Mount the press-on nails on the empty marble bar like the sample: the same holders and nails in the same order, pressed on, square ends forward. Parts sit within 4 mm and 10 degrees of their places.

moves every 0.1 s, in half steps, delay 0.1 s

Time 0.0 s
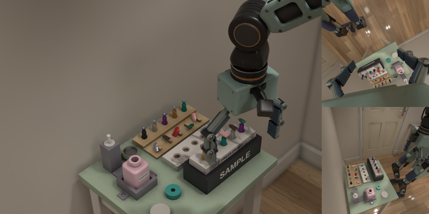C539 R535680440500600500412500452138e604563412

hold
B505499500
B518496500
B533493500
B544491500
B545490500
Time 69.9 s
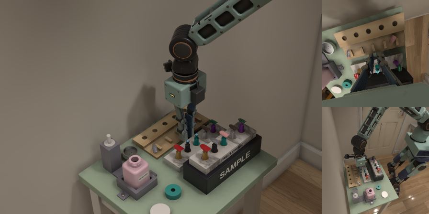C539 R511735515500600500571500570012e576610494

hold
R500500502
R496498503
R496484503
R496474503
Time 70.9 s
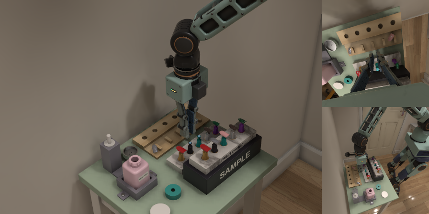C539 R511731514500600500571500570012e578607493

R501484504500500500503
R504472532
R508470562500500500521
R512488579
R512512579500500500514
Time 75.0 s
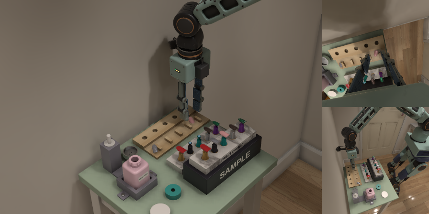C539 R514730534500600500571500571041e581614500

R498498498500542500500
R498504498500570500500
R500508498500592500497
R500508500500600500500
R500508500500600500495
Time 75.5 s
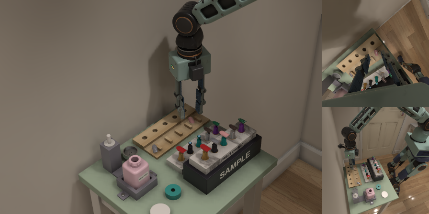C539 R514730534500600500596500527041e579613497

R500506500500602500500
R500506500500600500500
R500506498500586500500
R500506498500564498500
R500504500500536498500
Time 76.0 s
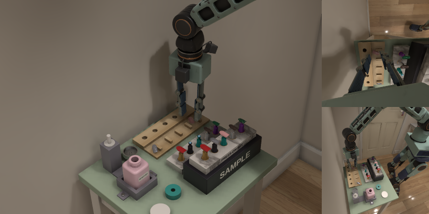C539 R514732534499600500581500441036e573611492

hold
R502502500
hold
R500502500
hold
R500500500500500500464
hold
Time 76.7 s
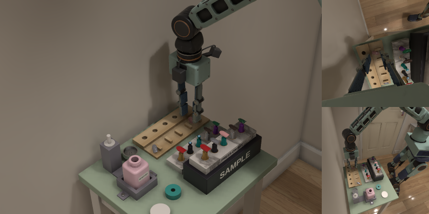C539 R514732534500600500571500429036e572612491

hold
hold
hold
hold
R500502500
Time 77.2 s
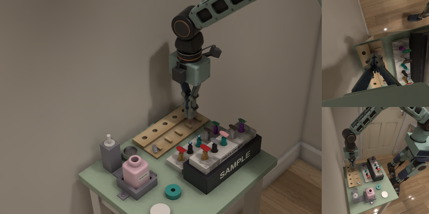C539 R514732534500600500571500429000e572612491

R502516502
R502528502
R502522502
R500504500500500502500
R503504495
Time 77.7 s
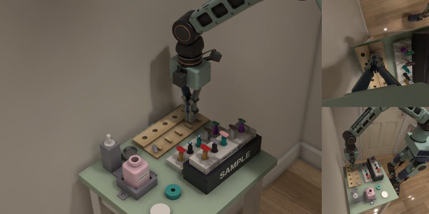C539 R514736534500600500571500429000e572614492

R504504489
R505504487
R508504488
R510504490
R510504490
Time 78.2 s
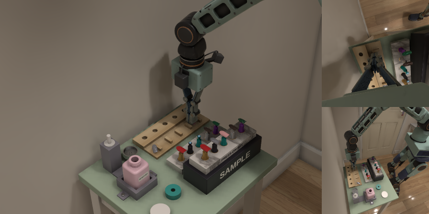C539 R515736532499600500571501429000e572612492

R510504490
R510504488
R512504487
R512504487
R512504489e498492492
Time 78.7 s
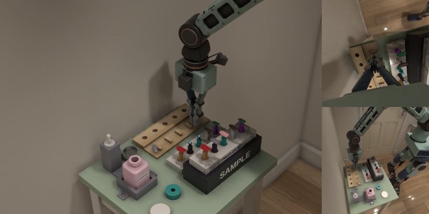C539 R517736529499600500571501429000e573609491

R512504489
hold
hold
R502492498
R502482498500496498512
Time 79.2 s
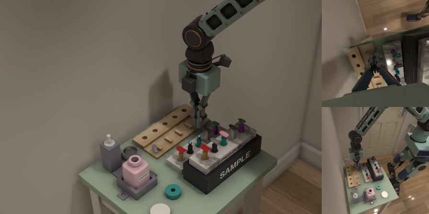C539 R519736527499600500571501429000e573607489

R500484500500478500500
R502492500500454500535
R502498500500432500500
R502498500500418500500
R502498500500412500500
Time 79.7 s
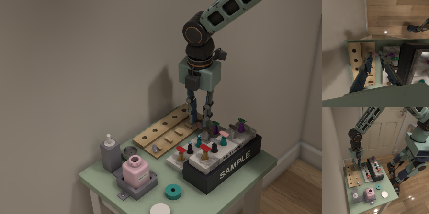C539 R520733527500600500589500455033e576606491

R502498500500412500500
R502498500500426500500
R502500498498442500500
R502500500498468500500
R500500500
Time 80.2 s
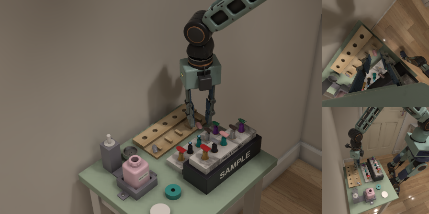C539 R520733527500600500596500529035e582608496

hold
hold
R500500500500500500476
hold
hold
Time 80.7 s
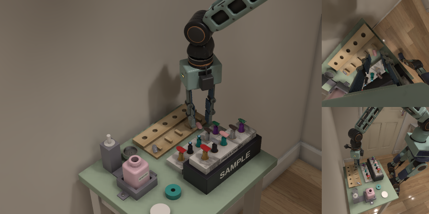C539 R520733527500600499595500530033e582608496

hold
hold
hold
R500508500500498500500
R500522498500494500500
R500526498502494500500
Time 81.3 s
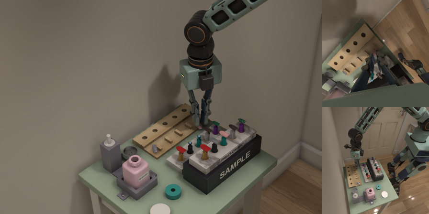C539 R520733527500600499595500531011e582608496

hold
R500502500500492502500
R500502502498480502500
R503502504500474500500
R503502504500472500500
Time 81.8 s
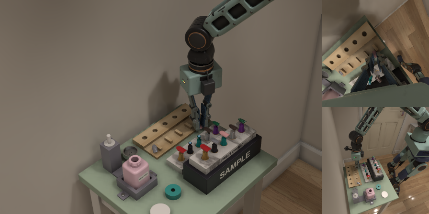C539 R520736527499600500591501542011e582610498

R502502502500472500500
R504502501500472500500
R502502502500472500500
R502502502500470500500
R500502502500472500500
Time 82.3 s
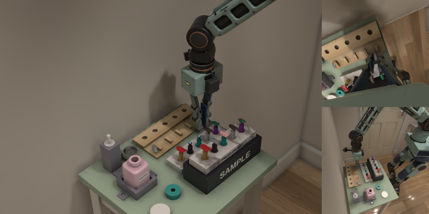C539 R521736527499600500578500563011e584611499

R500502500500476498500
R500494500500482500500
R500482500
R504476497500504500509
R508486490500514500500
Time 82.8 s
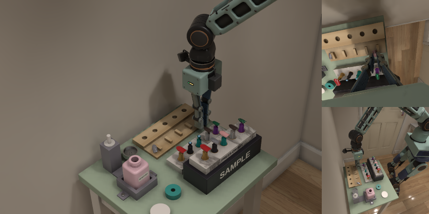C539 R521735528499600500565500576011e586611500

R510496488500516500500
hold
hold
hold
hold
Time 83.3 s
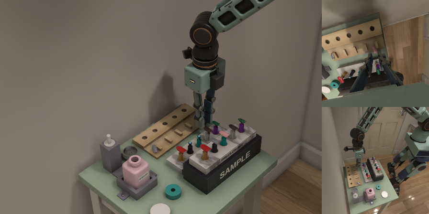C539 R523733526500600500571500570020e587608499

hold
R500516500
R500532502
R500526502
R500510500
R500502500500500500500
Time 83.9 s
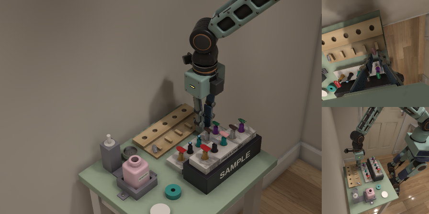C539 R523737526500600500571500571020e585611500

hold
hold
R500500500500500500492
hold
hold
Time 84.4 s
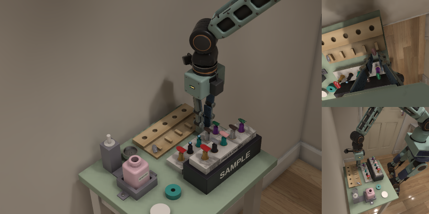C539 R523738526500600500571500571018e585611500

hold
R500498500
R500484500
R498472502
R498470519
R494478534
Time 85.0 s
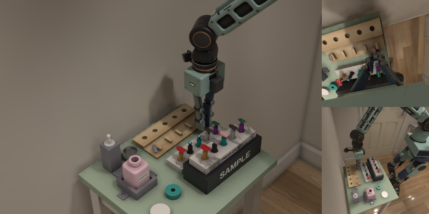C539 R523734526500600500571500571013e586609499

R495500527
R497518515
R497522507
R498518500500500500508
hold
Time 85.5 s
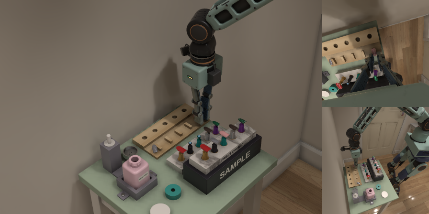C539 R522735532500600500571500571013e586613501

hold
hold
R500498502
R497486505
R493476507
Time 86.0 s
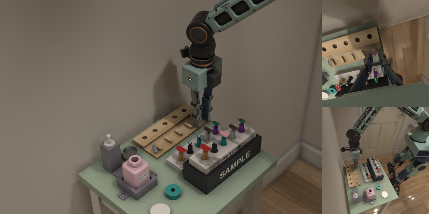C539 R522735532500600500571500570022e586613501

R488476511
R485484515
R490494510
hold
R500500500
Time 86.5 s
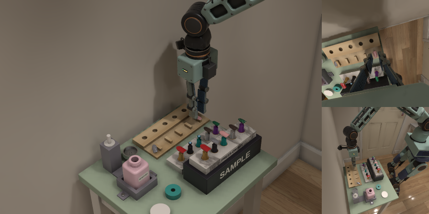C539 R519731534500600500571500570022e585614501

hold
R500502500500498500500
R500516500500494500500
R500528500500490500500
R500522500500492500500
R498508500502496500490
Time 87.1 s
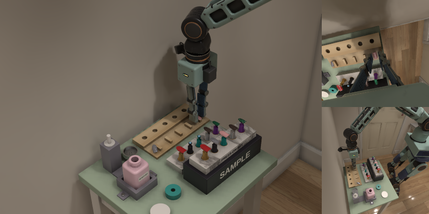C539 R519735534500600499567500574022e585616502

R500502500
hold
hold
R500498502
R500484500
